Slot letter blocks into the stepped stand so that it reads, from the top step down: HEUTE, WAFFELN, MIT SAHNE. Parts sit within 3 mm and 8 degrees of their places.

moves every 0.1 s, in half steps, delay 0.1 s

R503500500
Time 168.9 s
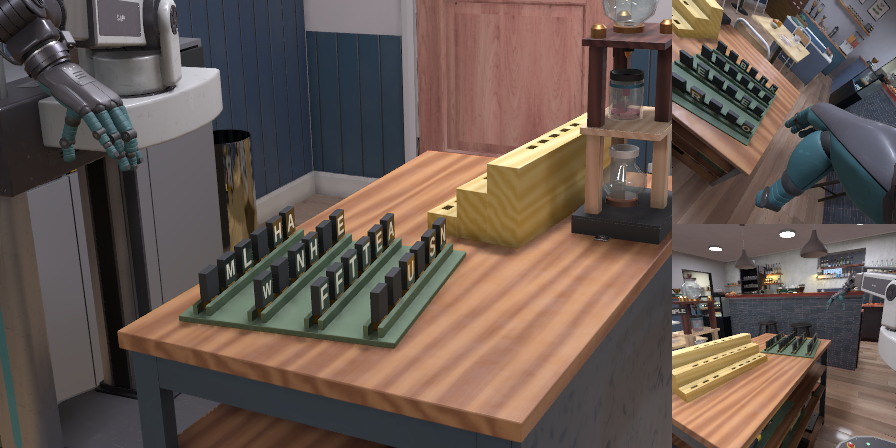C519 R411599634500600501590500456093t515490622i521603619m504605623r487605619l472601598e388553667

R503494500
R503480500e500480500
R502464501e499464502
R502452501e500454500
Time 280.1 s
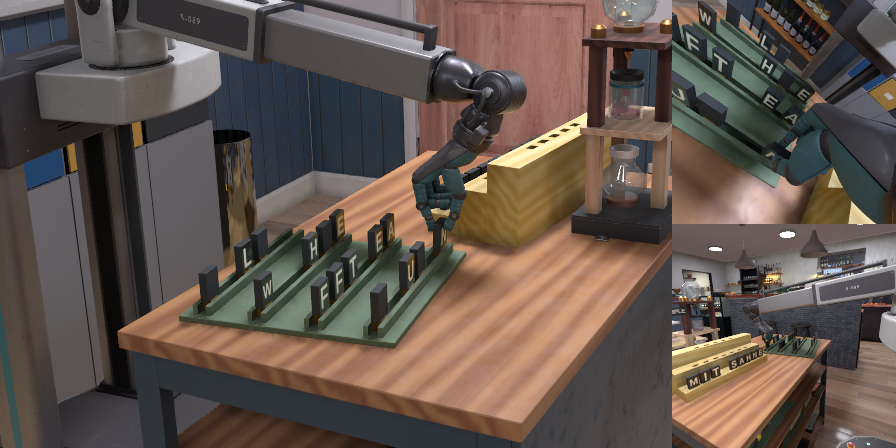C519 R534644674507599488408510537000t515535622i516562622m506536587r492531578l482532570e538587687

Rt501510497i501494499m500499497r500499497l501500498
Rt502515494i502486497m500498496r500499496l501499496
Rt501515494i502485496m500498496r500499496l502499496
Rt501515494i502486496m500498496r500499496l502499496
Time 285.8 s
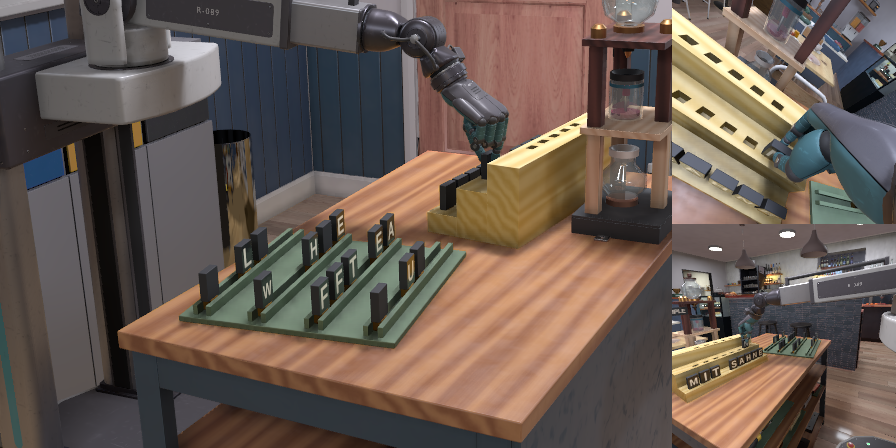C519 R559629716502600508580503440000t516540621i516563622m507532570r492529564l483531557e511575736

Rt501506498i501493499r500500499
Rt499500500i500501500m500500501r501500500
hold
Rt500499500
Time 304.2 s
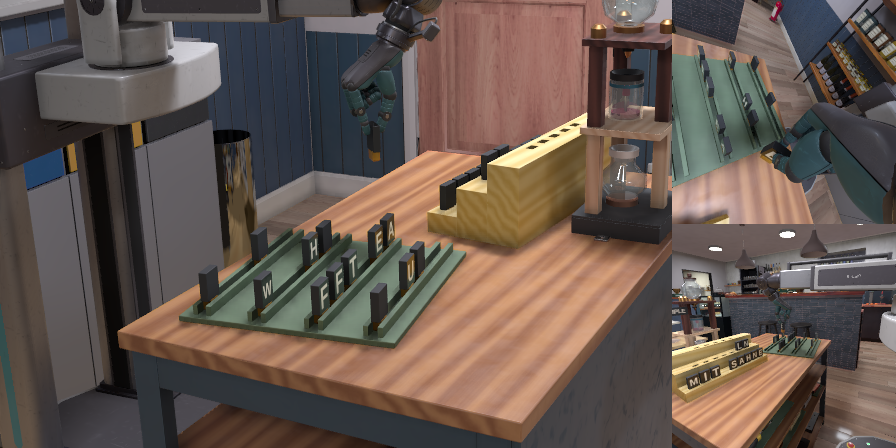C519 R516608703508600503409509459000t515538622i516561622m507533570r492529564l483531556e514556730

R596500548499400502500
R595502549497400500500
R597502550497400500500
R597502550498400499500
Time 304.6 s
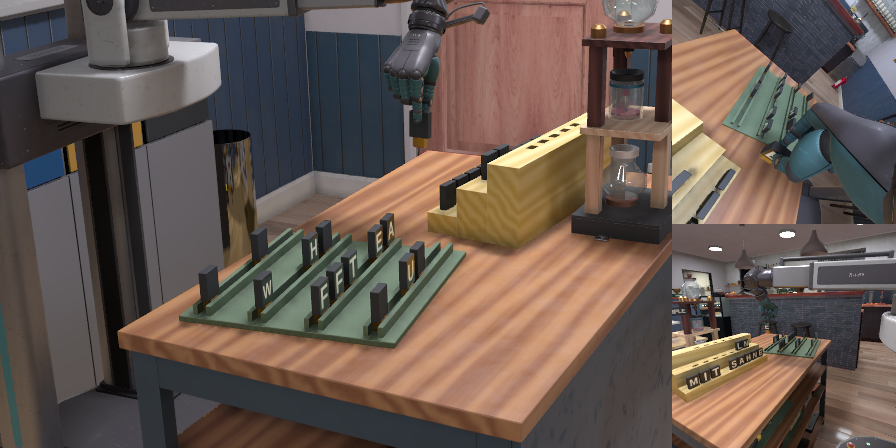C519 R536608713502600506460506409000t515538622i516561622m507533570r492529564l483531556e519557747

R597500550498400496500
R595500549498398496500
R593500548497400498500
R590504546498406496500
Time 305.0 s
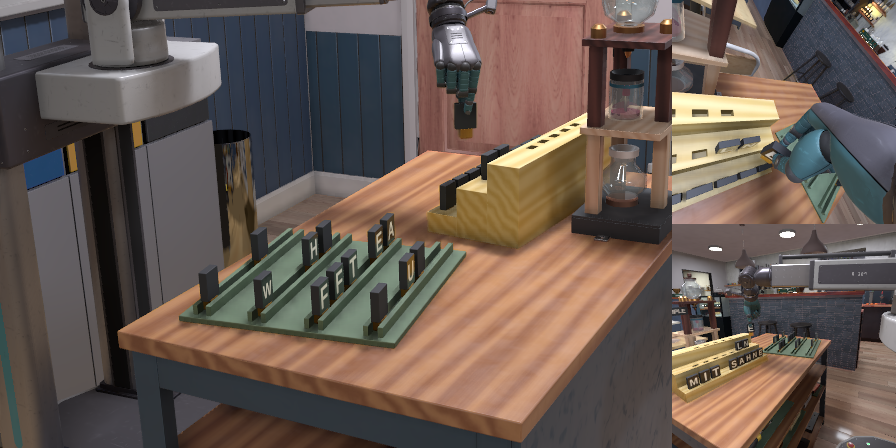C519 R555608724497600504531505405000t515538622i516561622m507533570r492529564l483531556e521557754

R579518541501420496500
R561534531501434496500
R541554519500456497500
R523568509500476497500
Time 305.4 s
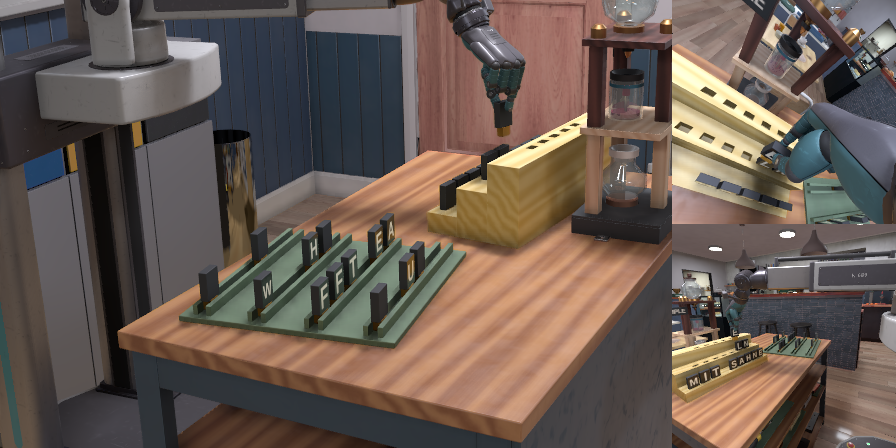C519 R570613732497600501576503435000t515538622i516561622m507533570r492529564l483531556e524563753

R509558504502490497500
R501534498
R500514497
Rt503514494
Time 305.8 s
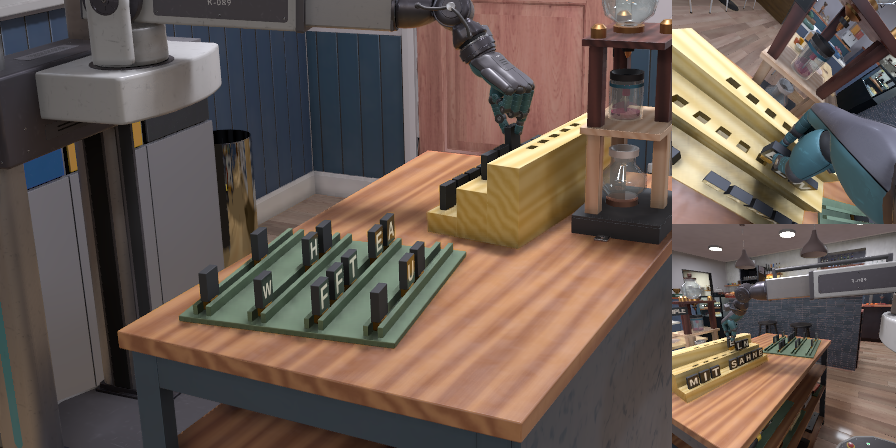C519 R572623733498600501580503440000t515538622i516561622m507533570r492529564l483531556e525570752

hold
hold
R500500500
R499500502
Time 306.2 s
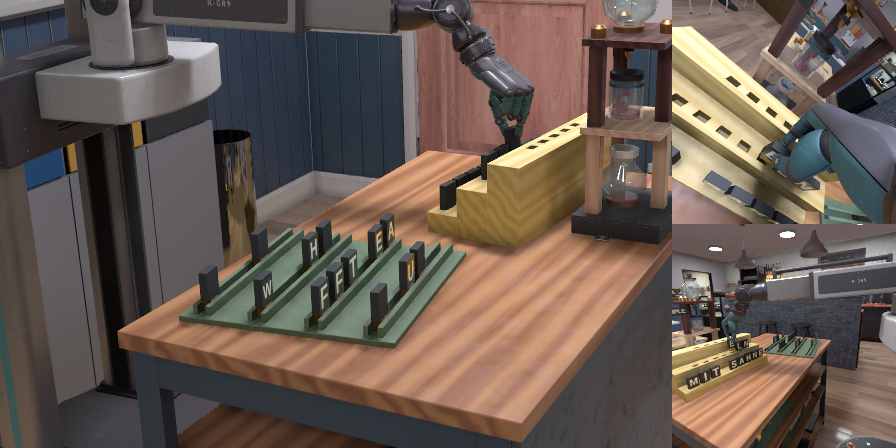C519 R572623733498600502580503440000t515538622i516561622m507533570r492529564l483531556e524570752

R498502503
R499508502
R501512498
R500512497
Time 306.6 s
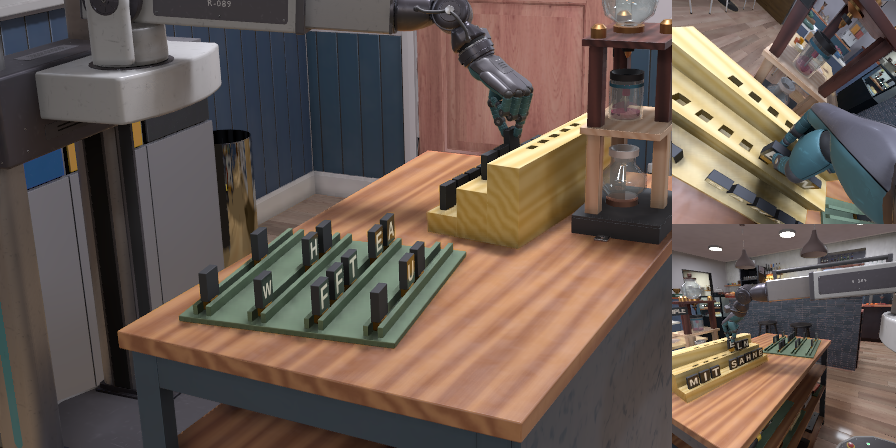C519 R572624734498600502580503440000t515538622i516561622m507533570r492529564l483531556e524571753

R500510497
R500510497
R501512498
R501512498
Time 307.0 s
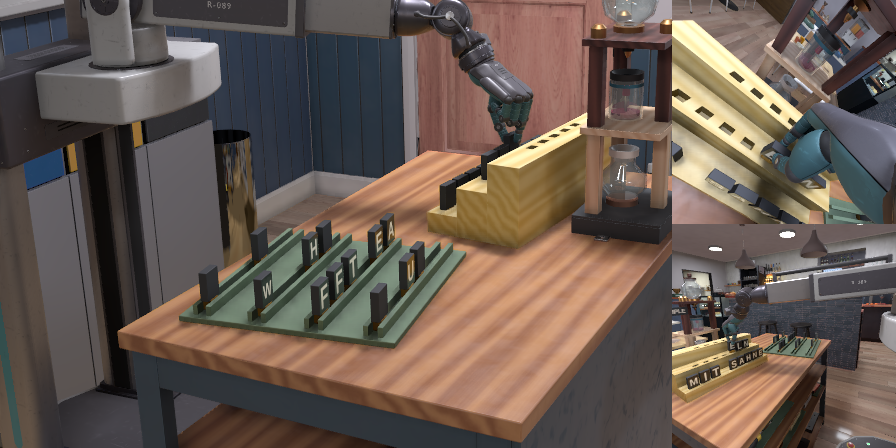C519 R572627734498600502580503440000t515538622i516561622m507533570r492529564l483531556e524573752

R502512497
R501512496
R500512497
R498510499
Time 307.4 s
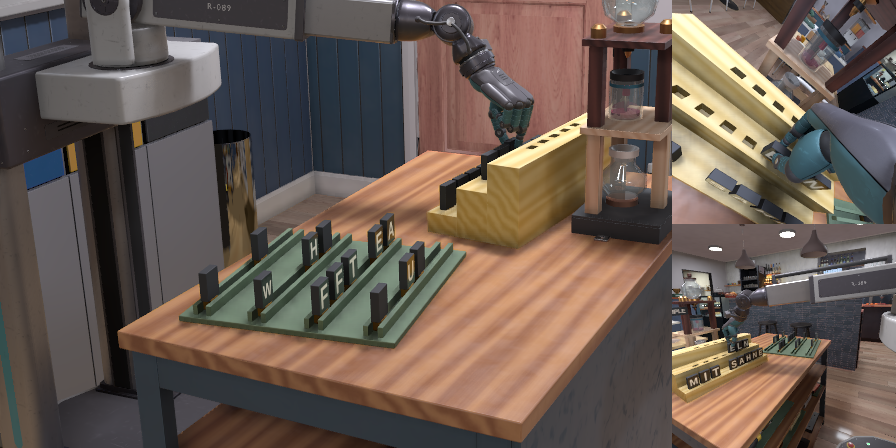C519 R572629733498600502580503440000t515538622i516561622m507533570r492529564l483531556e524575752

R501500498
hold
R501500498
hold
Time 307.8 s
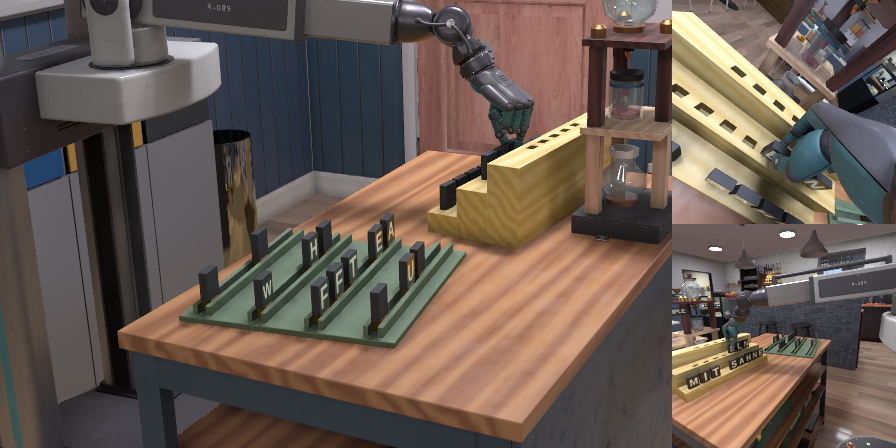C519 R572629733498600502580503440000t516538621i516561622m507533570r492529564l483531556e525575752

hold
hold
Rt501511496i502488497
Rt501505499i501495499
Rt500499500i500501500r500500499
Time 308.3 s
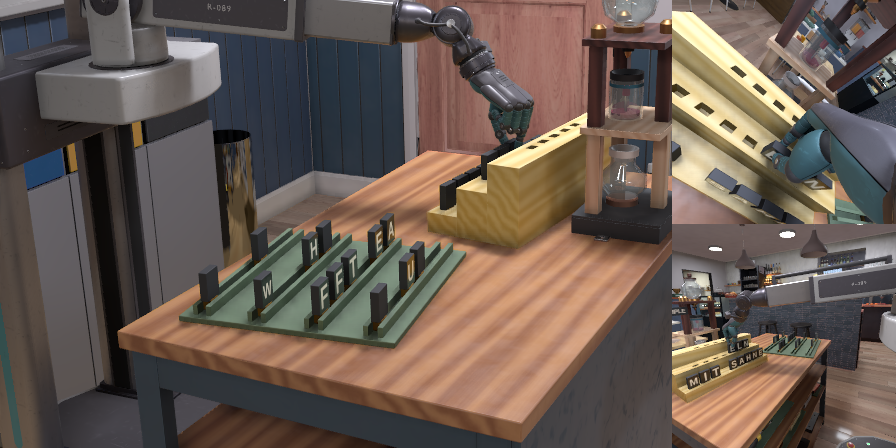C519 R572629734498600502580503440000t515538622i516561622m507533570r492529564l483531556e525575752

Rr500500499
Ri500501500r499500500
Rt500499499r499500500
Rt500497500i499502501m500500501r500500501l500500501
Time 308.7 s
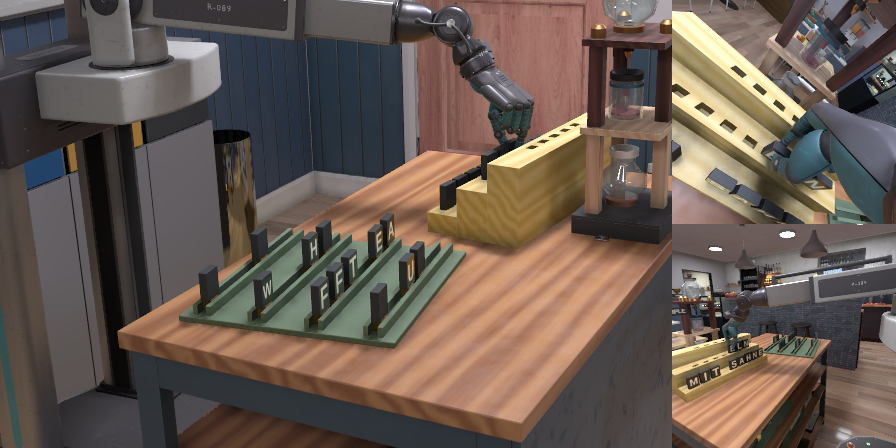C519 R572629734498600502580503440000t515536622i516563622m507533570r492529564l483531556e525575752

Rt500493500i499505501m500500503r500500503l500500503
Rm500501510r500499505l500500504
R501494498i500501500m500501506r499501509l500500506
R501484496m500500507l500500509
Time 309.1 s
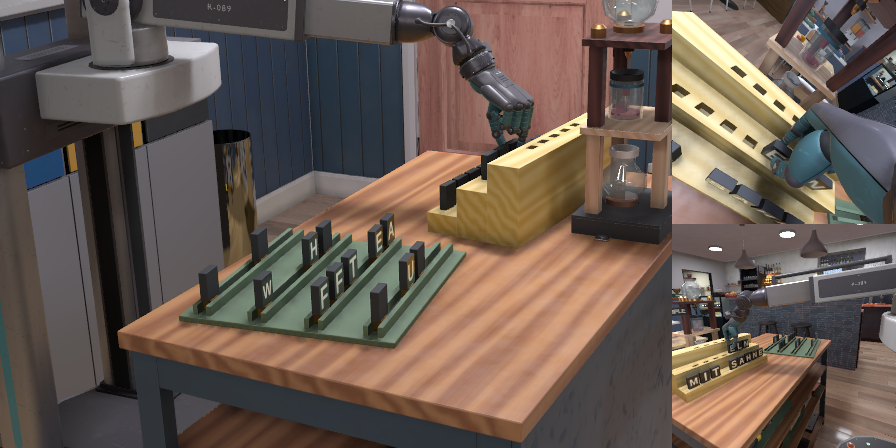C519 R572629734498600502580503440005t515530622i515567623m507533576r492528568l483531559e525575752

R497468491500504500500t500496500i500503500m500501506r499503507l499501507
R490454483500512500500t500494500i500506500m500501506
R474458467502526501500r500501503l500501502
R459474447502540501500m499501503l500501504
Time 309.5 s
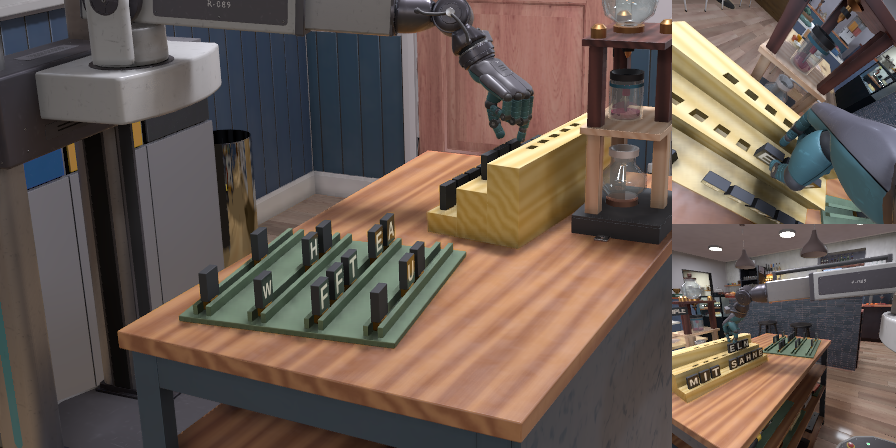C519 R571622731498600502576503435012t515525622i515570623m507534584r491531577l482532567e523568751

R443488424502558501500m499501502
R430496408500572503500m500501502l500500502
R421500396500580503500m500501501
R419502392502584501500m500501501
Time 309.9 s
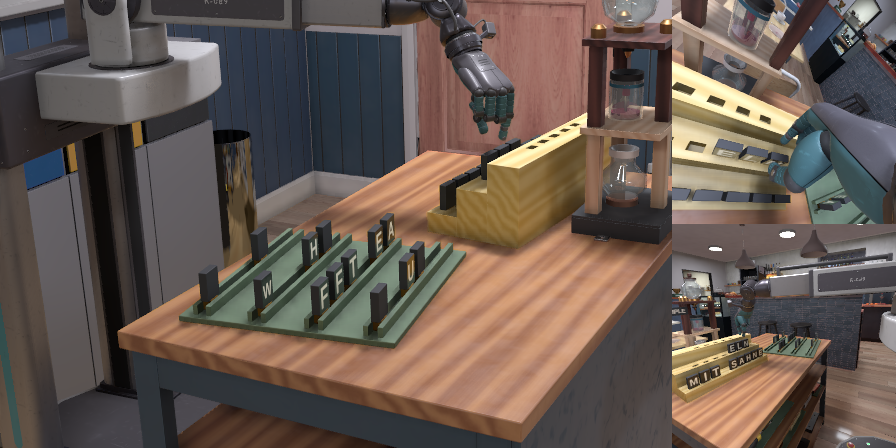C519 R558619715499600504541504409015t515524622i515572623m506535586r491531578l482532570e520566743

R417500391502586501500
R416500390502586501500
R416502390502586501500
R416502390503588502500
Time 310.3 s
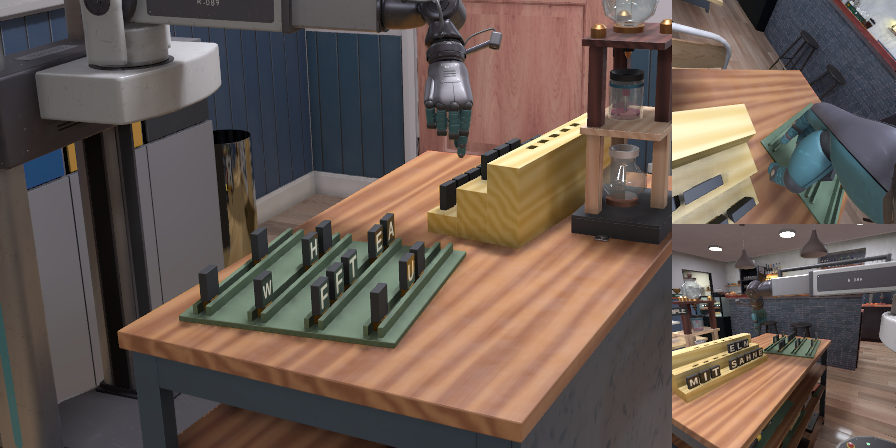C519 R541619692503600506480506402016t515524622i515572623m506536587r491531578l482532570e519566725

R416500393503586502500
R416500390502586501500
R416502390502586501500
R416502393502586501500
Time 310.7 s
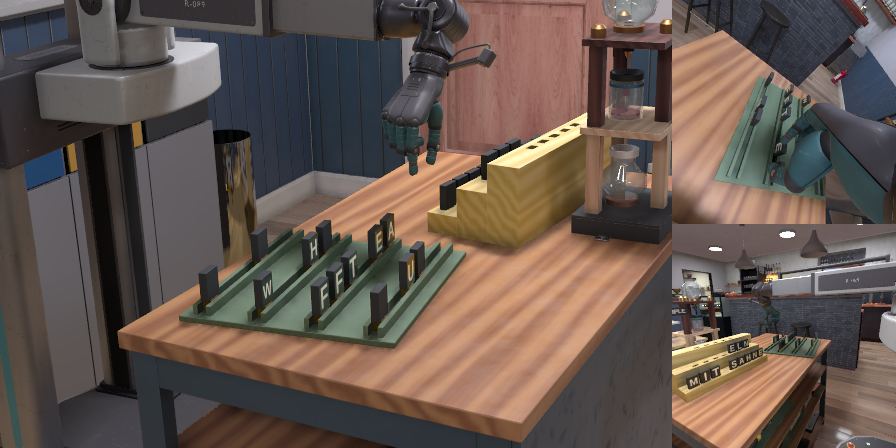C519 R523619670507600506426509433016t515524622i515572623m506536587r491531578l482532570e517565699

R416502393502586501500
R416502393500584500500i500502500
R421504396500582500500t500504500i500498500
R422506402500580500500
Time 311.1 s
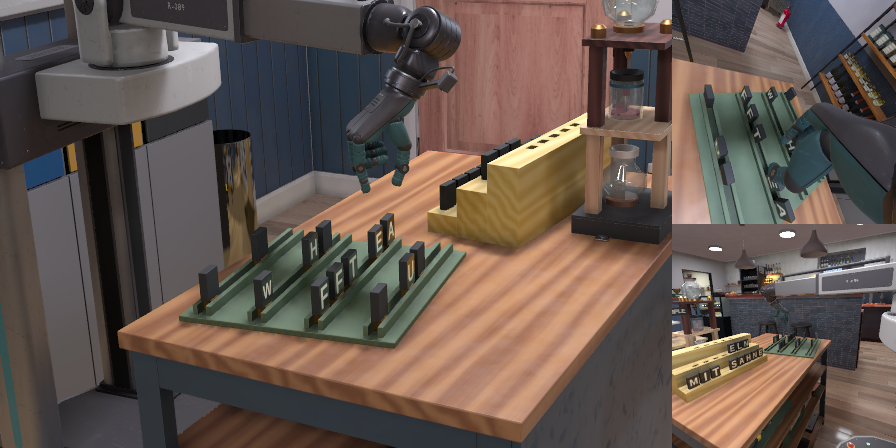C519 R506619647510600501401510489016t515524622i515573623m506536587r491531578l482532570e509565667

R435522418500566500500
R450544436500550500500i500498500
R470562459500532500500
R486568478500516500500i500498500
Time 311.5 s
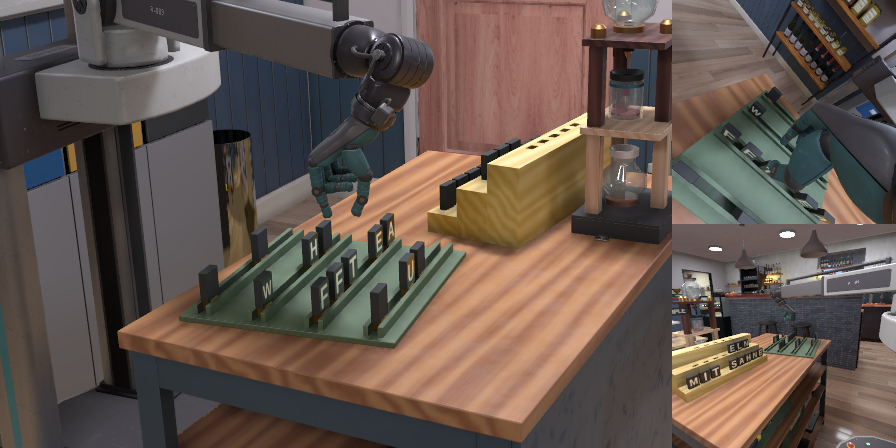C519 R493626631509600497406510533011t515527622i516570623m506536587r491531578l482532570e501573646

R496556492498506499500
R498532496t500502500i500501500
R500514500500500500500t500507498i500495499m500499498r500500497l501500499
Rt500500501i499500500m500501500r500500499l500500501
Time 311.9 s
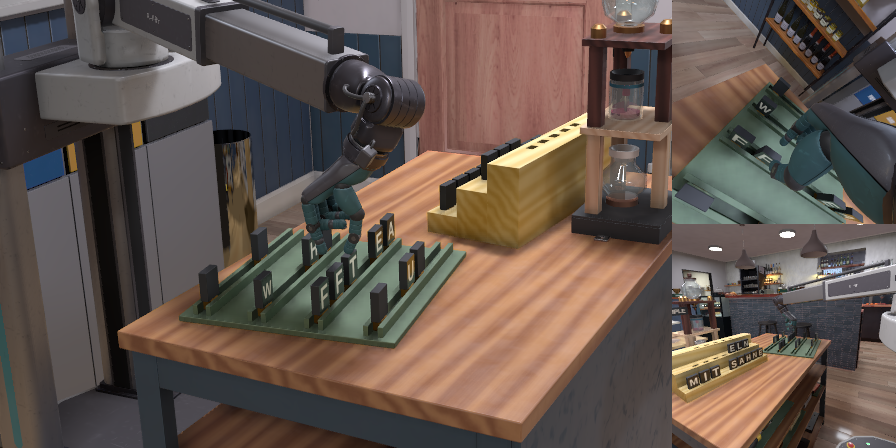C519 R492636629510599496408511538009t515528622i516569623m506536587r491531578l482532570e500580644

Rt500500501i500501500m500501500
Rt501505499i501497500m500499498r500499498l501500500
Rt500498500i500501500m500499500r500500501l500500501
R500504500t500500499r500500501
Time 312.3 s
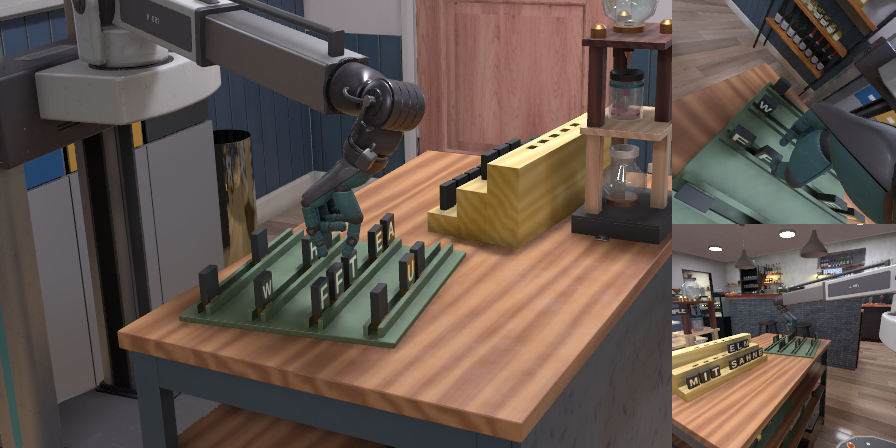C519 R492636629510599496408510538003t516532621i516566622m506536585r491531577l482532570e500580644

R500512503t499498501i499504501m500501502r500500501
R500526503t500503500i500499500
R502534501t500503501
R500532500t500504500i500495499
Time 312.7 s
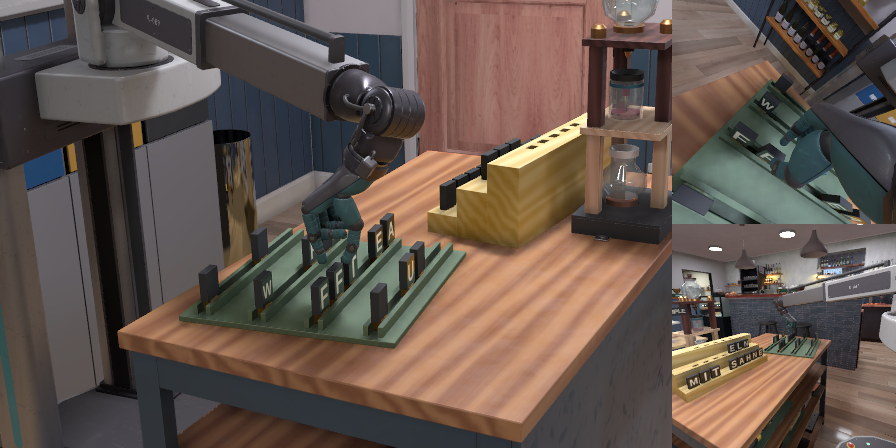C519 R492641629510599496408510538005t515532622i515567623m506537587r491531579l481532571e500584644

R500524500t500504500i500498500
R500512500t500504500
hold
Rt499503500i500497500
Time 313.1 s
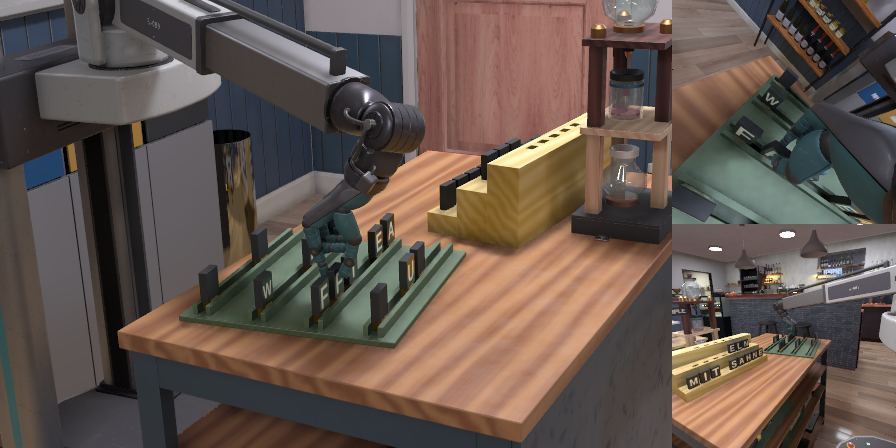C519 R492644629510599496408510538000t515536622i515565623m506537587r491531579l481532571e500587644

Rt500504500i501496499
Rt500504500i501495499
Rt500501499i500499500r500500499
Rt501507497i501494499m500499498r500500497l501500499
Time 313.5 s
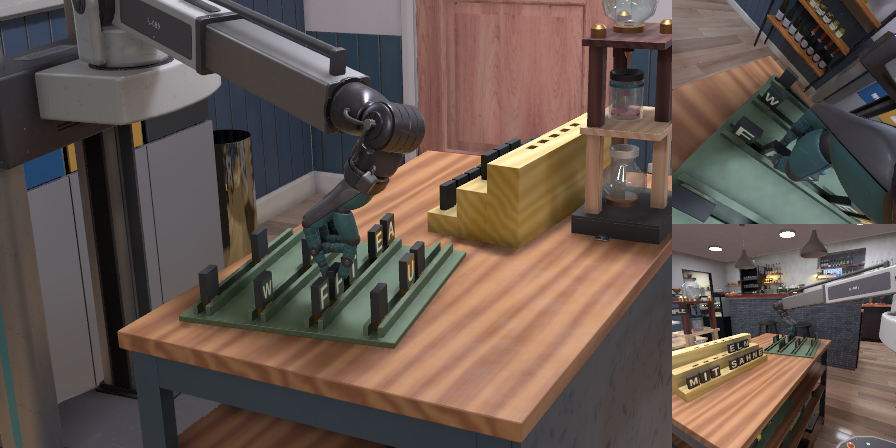C519 R492644629510599496408510538000t515538622i516563622m506537587r491531579l481532571e500587644

Rt502512494i502488497m500498496r500499496l502499496
Rt502514494i502485496m500498496r500499496
Rm500498496r500499496l502500496
Rm500498496r500499496l502500496
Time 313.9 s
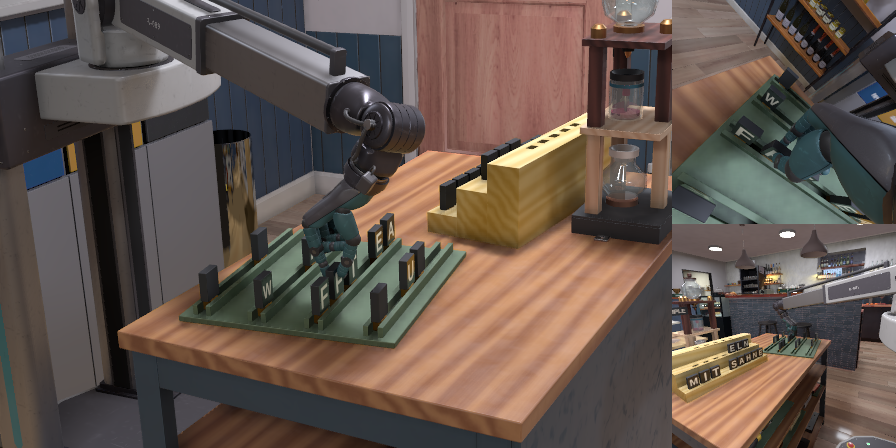C519 R492644629510599496408510538000t516539621i516562622m506535584r492530575l483531566e500587644

Rm500498496r500499496l501500496
Rm500499496r500499496l501499496
R501496498m501499496r500499496l501499496
R501490498m501499496r500499496
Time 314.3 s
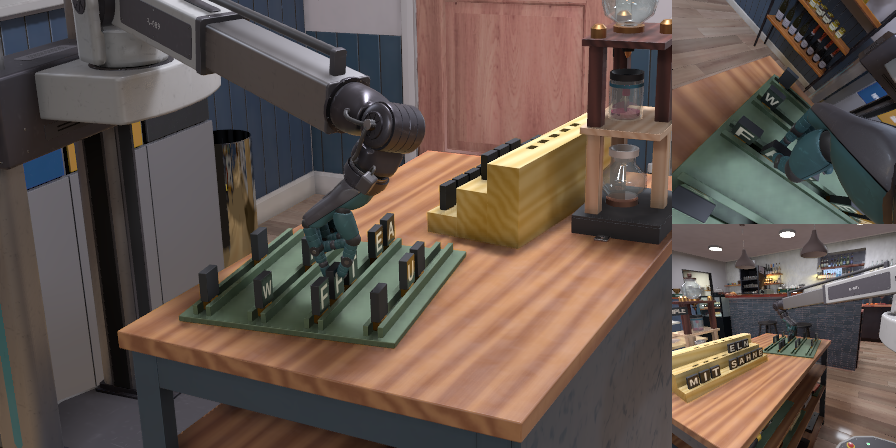C519 R492644629510599496408510538000t516539621i516562622m506534579r492529570l484530561e500587644

R502468501500498500500m500499496r500499496l500500498
R503444502m500499496r500499496l500501498
R511414512500490500500m500499496r500500496
R521396527500480500500m500499496l500501499
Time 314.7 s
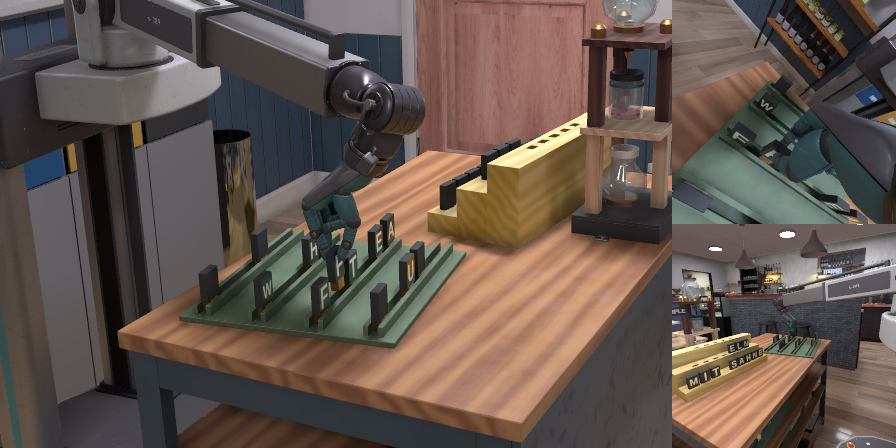C519 R493633630510599497407510535000t516539621i516562622m507533575r492528566l483531557e500577646

R539390549499464502500
R556398571500448503500t501513495m500500497r500501497
R572420589500434503500
R581446600500426503500
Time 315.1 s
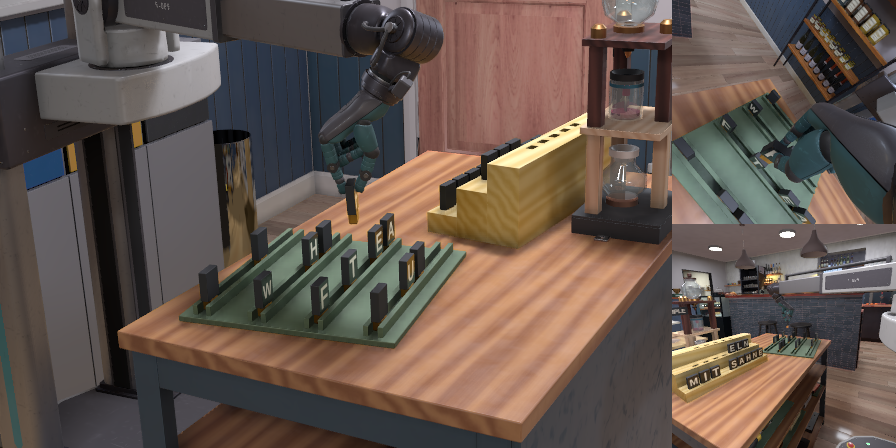C519 R503612644509600500400509501000t515539621i516562622m507532571r492529564l483531557e509559666

R588472608499420502500
R588490608499420502500
R586500607499420502500
R585500608499420502500
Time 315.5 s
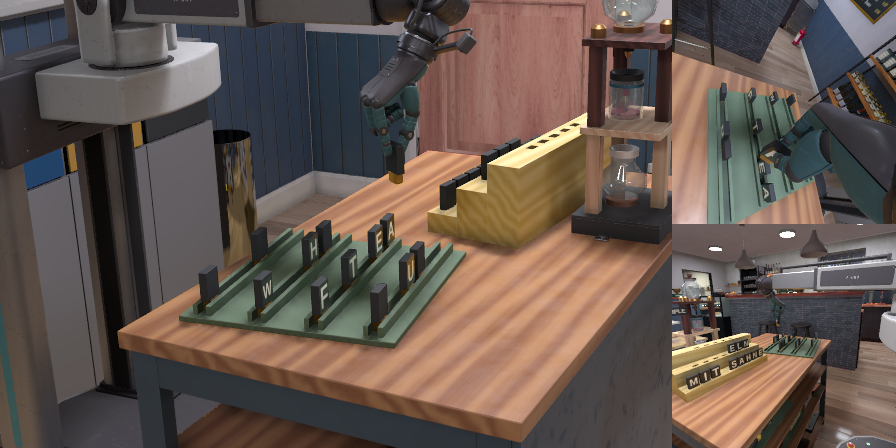C519 R521608667506600504417507445000t515539621i516562622m507532571r492529564l483531556e519556698

R585500606500422500500
R585502606500422500500
R585502606500420500500
R586500607500420500500
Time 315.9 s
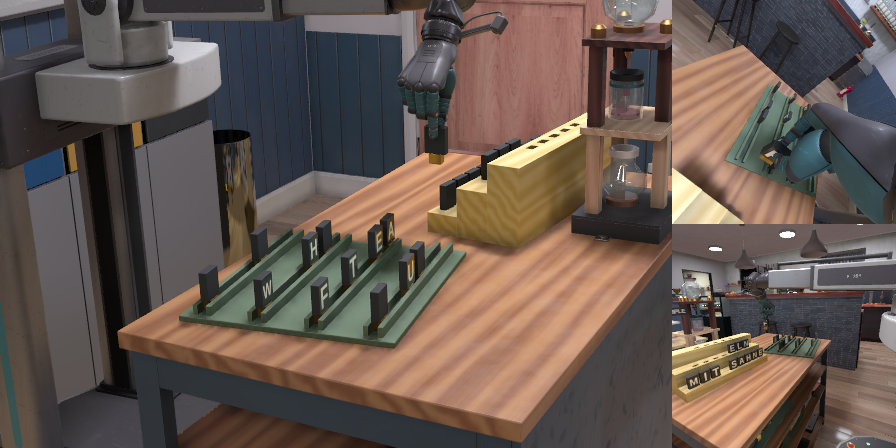C519 R539608690501600506461506408000t515539621i516562622m507532571r492529564l483531556e523556725

R586500607498420499500
R585502606498420499500
R585502606500420497500
R585500606500422497500
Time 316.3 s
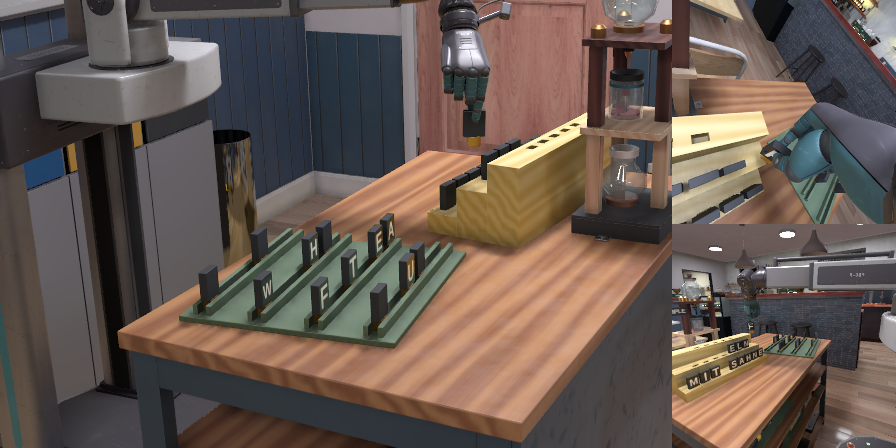C519 R557608714497600504520505402000t515539621i516562622m507532571r492529564l483531556e525557745

R584500603500422497500
R581502600501424498500
R568516584501436498500
R556532566502448497500
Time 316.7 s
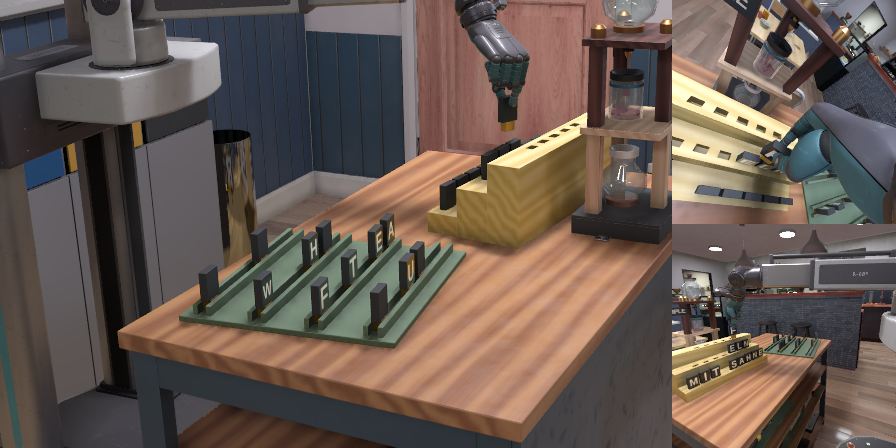C519 R573609735495600501567504426000t515539621i516562622m507532571r492529564l483531556e529558757

R540552545502464497500
R521566522502482497500
R510560507
R503538500503498500500
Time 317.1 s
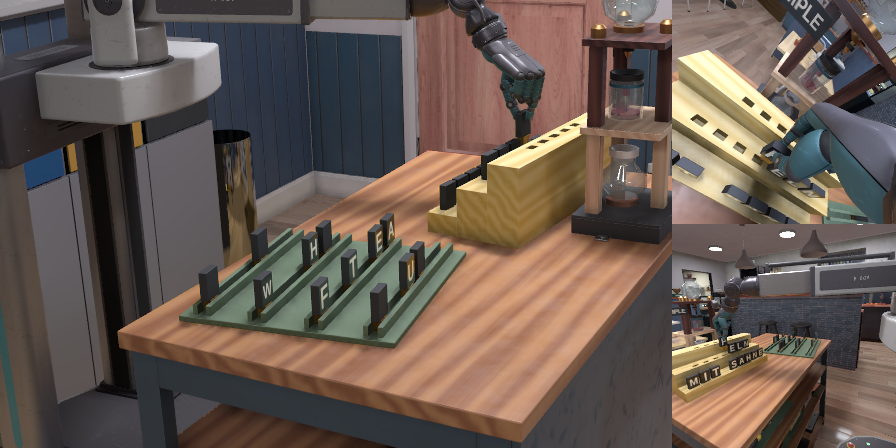C519 R579621742497600501579503439000t515539621i516562622m507532571r492529564l483531556e531568760

R500516497
hold
hold
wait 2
R501500496
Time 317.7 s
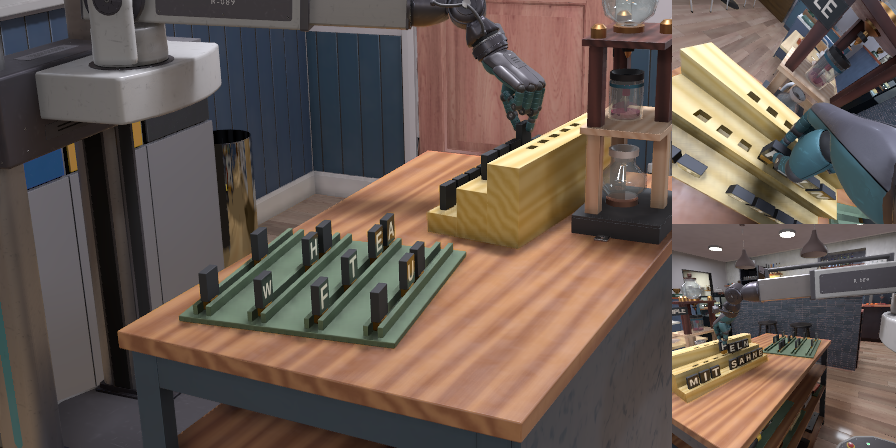C519 R579623742496600501579504439000t515539621i516562622m507532571r492529564l483531556e531570760

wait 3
R500500497
R500502497
R501506498
R501508498
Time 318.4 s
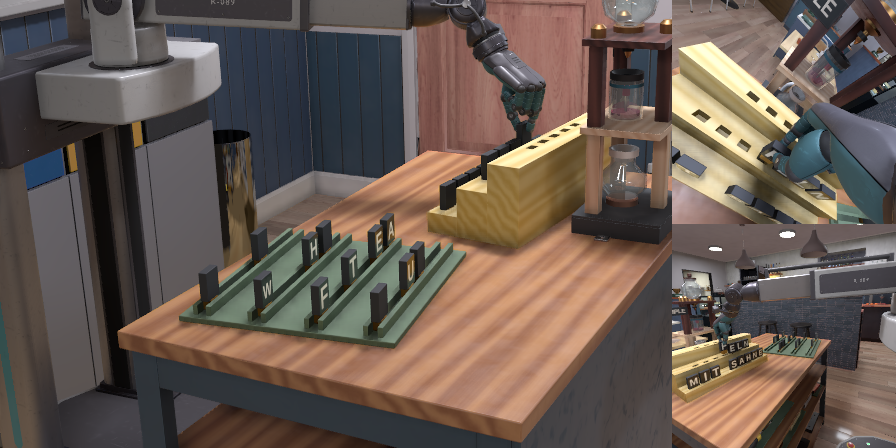C519 R579624742496600501579504439000t515539621i516562622m507532571r492529564l483531556e532570759

R500510500
R498510499
R500512497
R500512497
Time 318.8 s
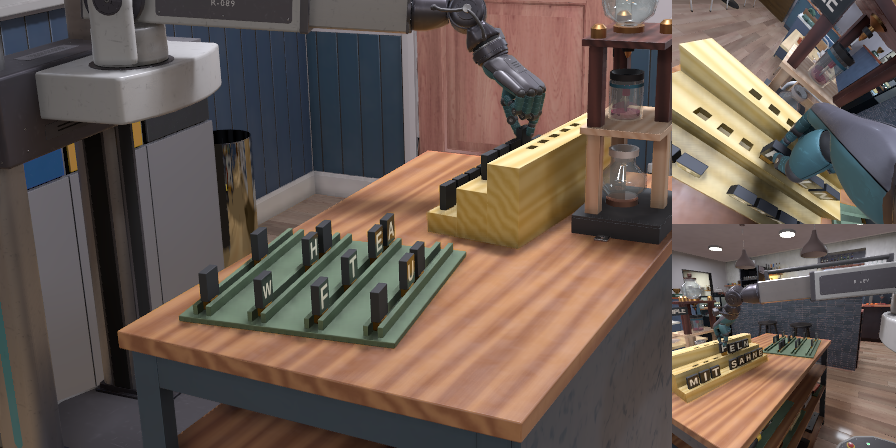C519 R579626742496600501579504439000t515539621i516562622m507532571r492529564l483531556e531572759

R501512498
R501510498
R500510497
R500512497
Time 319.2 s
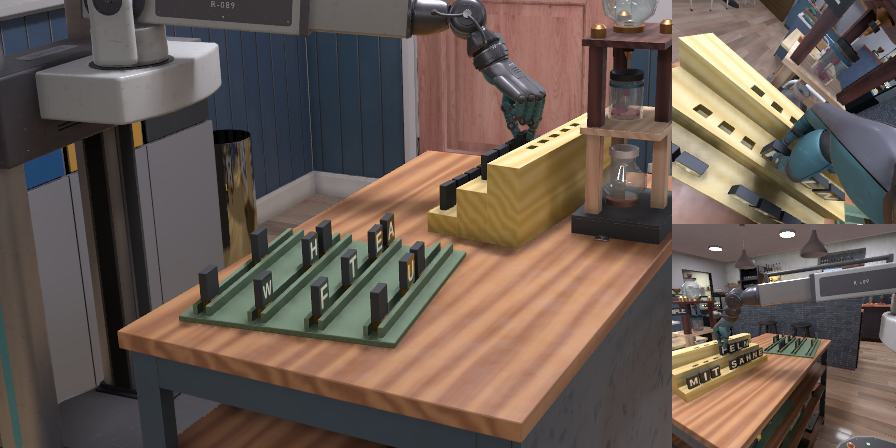C519 R579628742496600501579504439000t515539621i516562622m507532571r492529564l483531556e532574759

R500512497
R500508497
R500500497
R501498498
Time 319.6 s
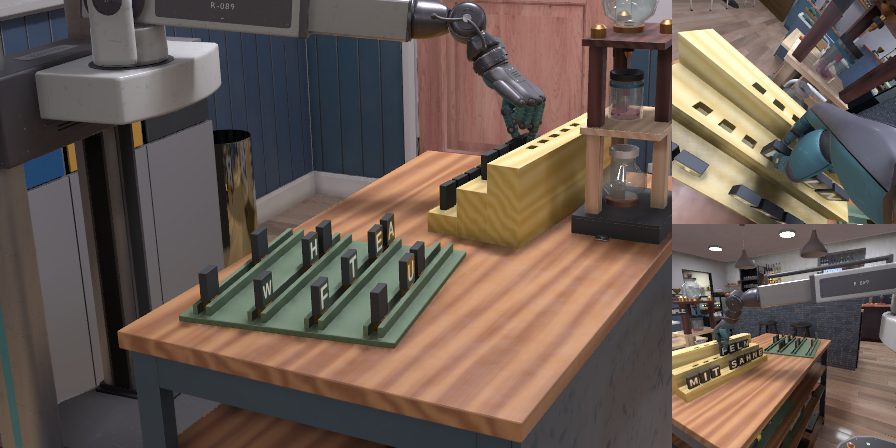C519 R579630742497600501579503439000t515539621i516562622m507532571r492529564l483531556e532575759

hold
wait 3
Rt501508497i501491498r500500499
Rt500502499i500498499r500500499
Rt500499500i500501500r499500500l499500500
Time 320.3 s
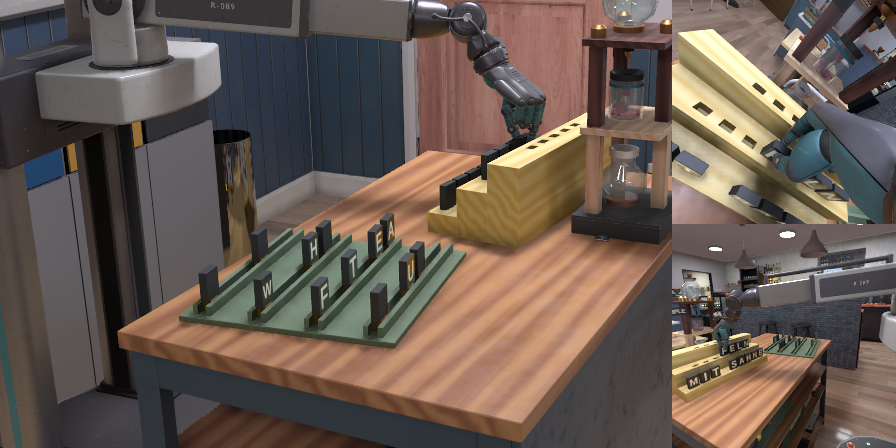C519 R579629742496600501579504439000t515539621i516562622m507532571r492529564l483531557e532575759

Rr499500500l499500500
Rt500499500i500501500r500500499l501500500
Rt500499500r501500500l501500500
Rt500497500i500503500
hold
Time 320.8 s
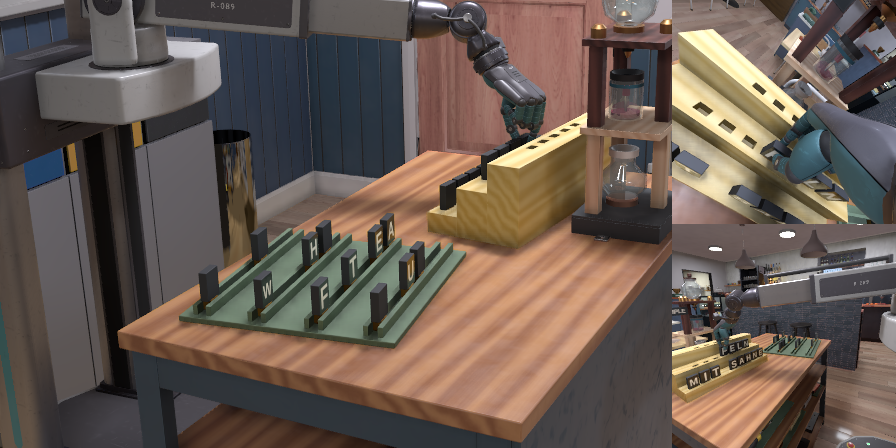C519 R579629742496600501579504439000t515537622i516564622m507532571r492529564l483531556e532575759

R500498497t501497500m500501503r499500503l500500502
R500488497t500494500i499503500l500500508
R499476494500502500500t500492500i499505500m500502510r499501509l500500510
R493460485500506500500t500490501i500508501m500501506l500500505
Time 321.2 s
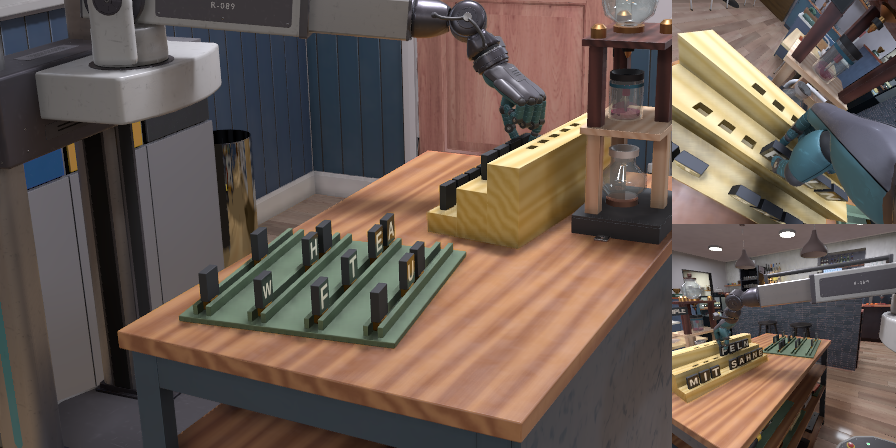C519 R579628742496600501579504439004t515532622i515568622m507533573r492529568l482531561e532573759

R482454473500516500500i500506501m500500508r500501504l500500505
R466464452503530500500t500495500i500503500m499501506r500501503l500500504
R448482427504546501500i500499500r500501503l500500504
R432494406504560501500i500498500m500501503r500501503l500501502
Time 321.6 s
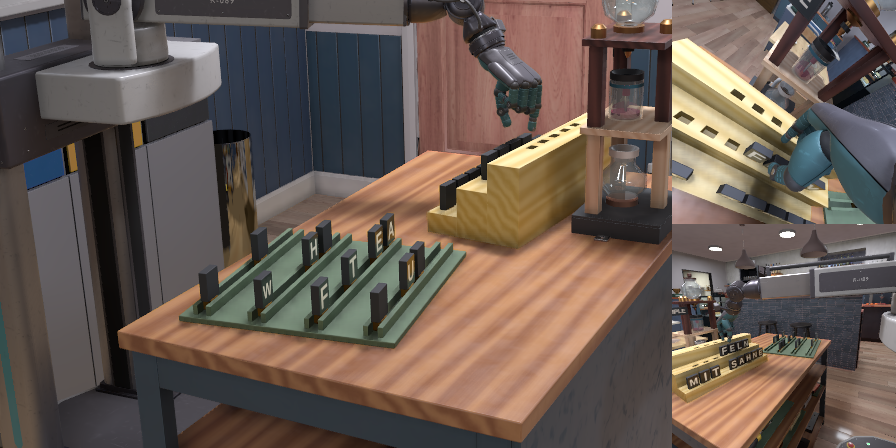C519 R574620734497600503568504427016t515523622i515574623m506534583r492530575l482531567e528567754

R421498393503570500500m500501502l500501502
R415500387503574500500m500501502l500501502
R415502384503576500500m500502502l500501502
R416502386504574501500
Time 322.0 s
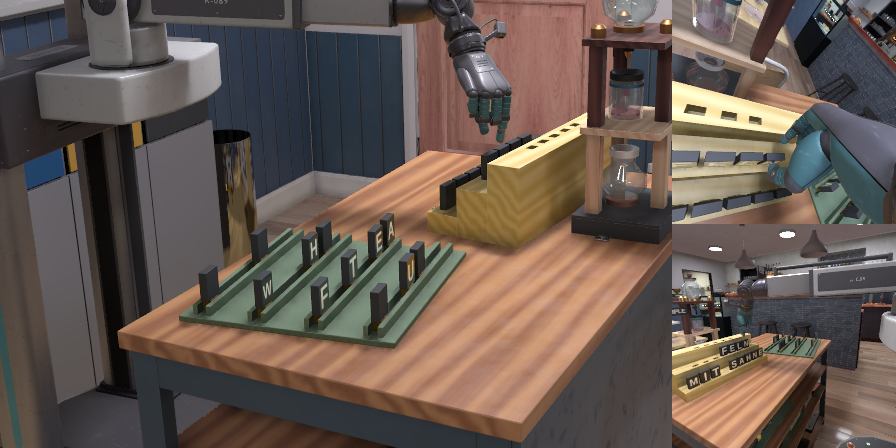C519 R557619712501600507524507403017t515522622i515573623m506535586r492531578l482532569e522566740

R415502384503574500500
R415500384503576500500
R415500384503576500500
R416502386501576498500
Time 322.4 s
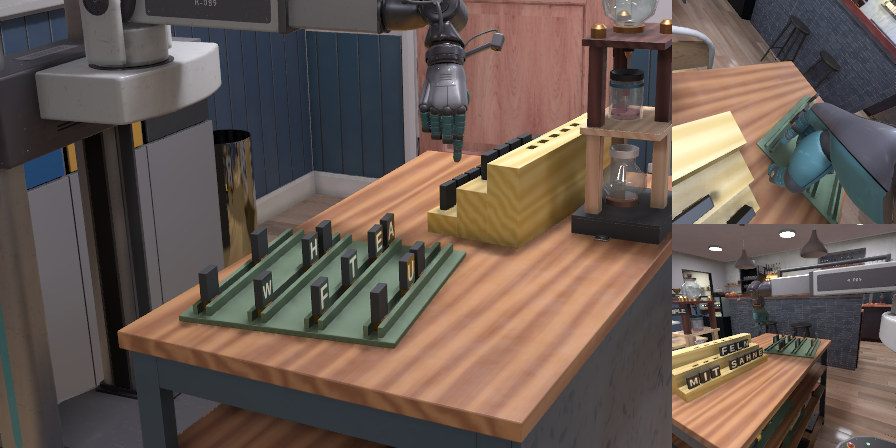C519 R540619688507599508470510405017t515522622i515573623m507537587r492531578l482532570e518565720

R414502386501576498500
R414502386501576498500
R414502386500576497500
R415502387500576497500
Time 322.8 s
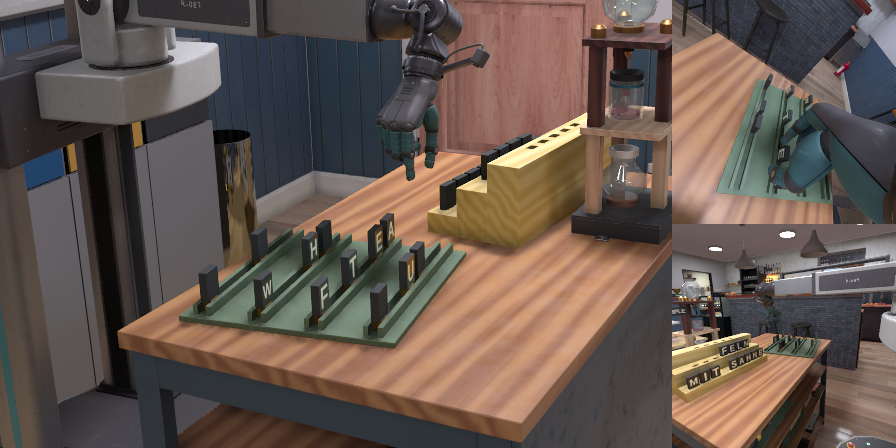C519 R522619664513599504425512435017t515522622i515573623m507537587r492531578l482532570e513565695

R415502387500576497500
R417502388500574497500
R419500390498574499500t500502500i499496500
R420500391497572498500t501501500i500498500
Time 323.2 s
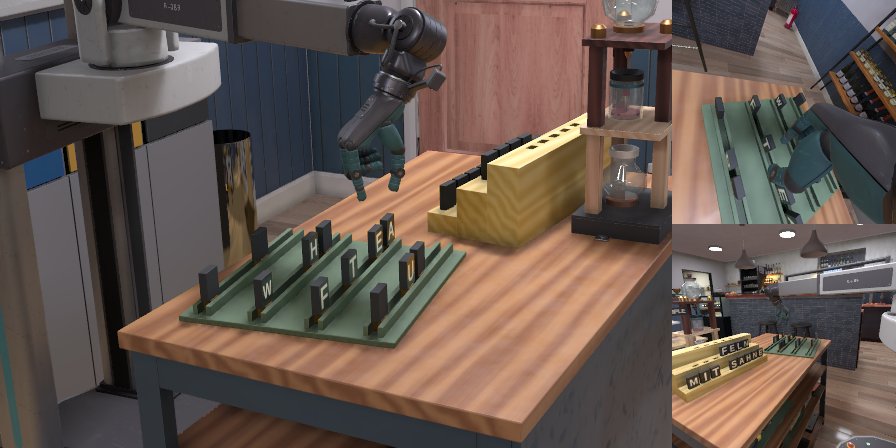C519 R504620640516599496402515484017t515522622i515573623m507537587r492531578l482532570e505565665

R424508399497568498500t501506499i501493499m500499499r500500499l501500500
R436526417498556499500t500501500i500498500m499500500r499500500l500500501
R453548435498542499500i500498500
R473566462497526500500t500504499i500494499m500500499r500500499l501500500
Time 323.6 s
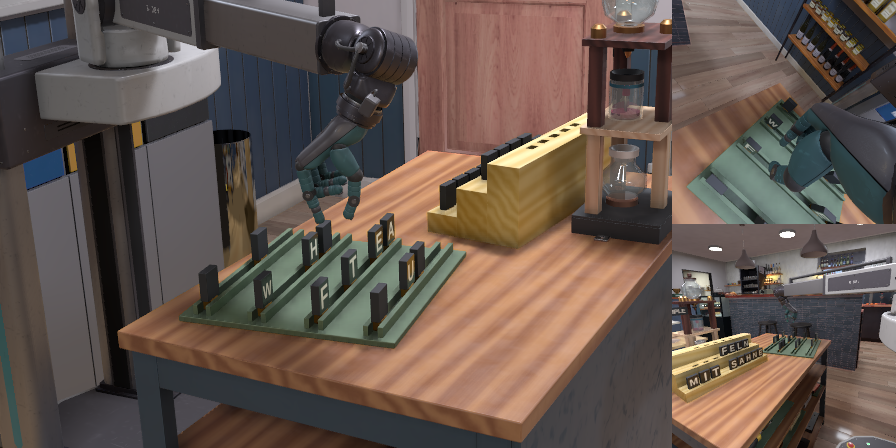C519 R489623620513598488406517529011t515526622i515568623m506536587r491531578l482532570e495569641

R487568481499514502500t500501500i500501500m501500500r501500500l501501500
R496552495t500503500i500498500r500500499
R500526500t500506499i501494499m500499497r500499497l501500498
R502510501t500499500i500502500m500500499r500500499l501500500
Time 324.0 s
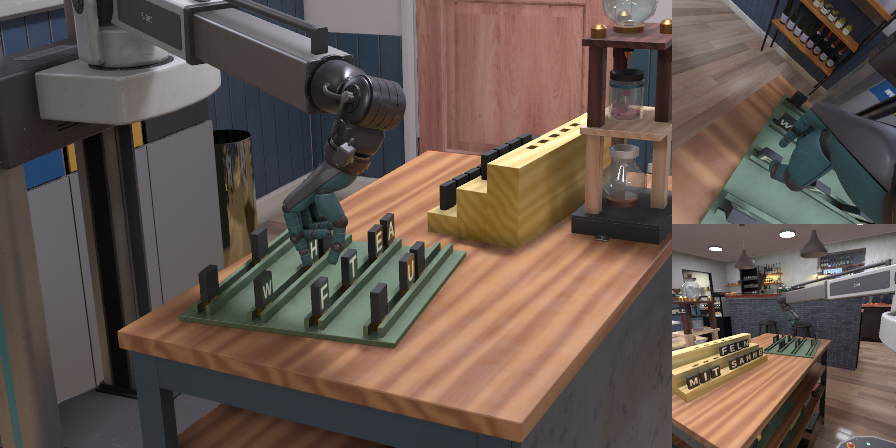C519 R486636616512598486409516538008t515528621i515565623m507536587r492531578l482532570e494579637

Rt500498501m500500501r500500501l500500501
hold
hold
hold
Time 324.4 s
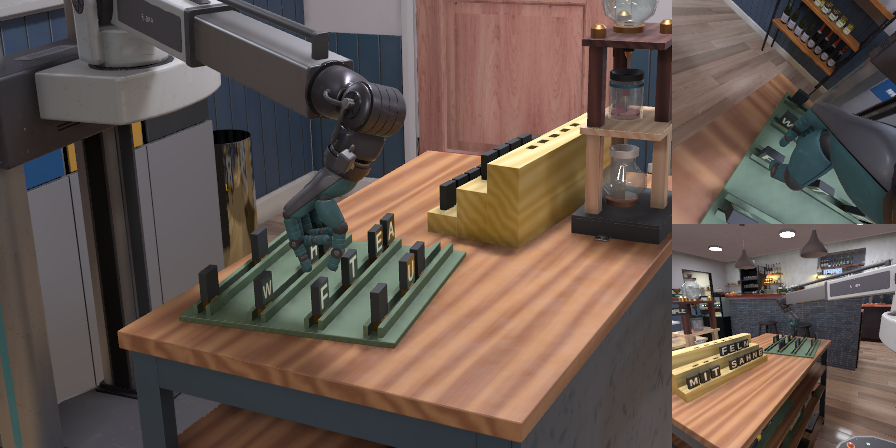C519 R486636616512598486409516538010t515527622i515568623m507536587r492531578l482532570e494579637

hold
R502500501
R502500504
hold
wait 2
